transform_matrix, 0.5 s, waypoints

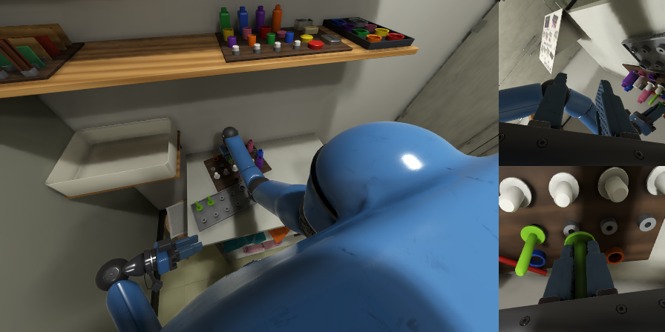R 670 -348 893, 26 -2 -97, 7 100 0, 16. L 311 10 1021, -18 -92 -36, 87 3 -50, 36. Base. Head -38 52. Camera 89 -47 1638, 48 -38 -79, -62 -78 0
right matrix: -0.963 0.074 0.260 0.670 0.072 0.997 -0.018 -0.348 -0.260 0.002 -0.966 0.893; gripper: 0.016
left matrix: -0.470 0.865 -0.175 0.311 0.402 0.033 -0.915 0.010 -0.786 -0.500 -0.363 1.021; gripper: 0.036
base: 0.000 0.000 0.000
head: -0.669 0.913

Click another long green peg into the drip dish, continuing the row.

right matrix: -0.963 0.076 0.258 0.530 0.074 0.997 -0.017 -0.208 -0.258 0.002 -0.966 0.900; gripper: 0.000
left matrix: -0.469 0.865 -0.175 0.311 0.402 0.033 -0.915 0.010 -0.786 -0.500 -0.363 1.021
